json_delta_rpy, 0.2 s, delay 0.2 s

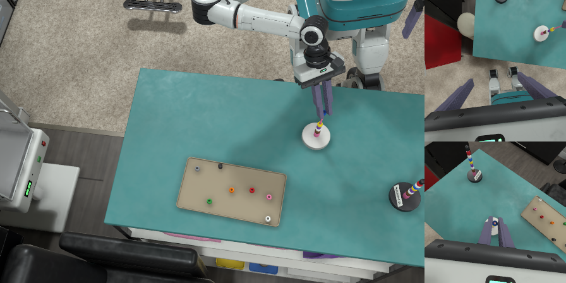R 465 -229 984, 48 13 -87, 25 -97 0, 16. L 325 78 1109, 0 0 -100, 0 -100 0, 128. Base. Camera 1017 -551 2194, -39 -1 -92, 14 99 -6

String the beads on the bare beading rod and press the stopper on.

{"right": {"position": {"x": 0.4, "y": 0.0, "z": -5.9}, "grip": 0.00}}
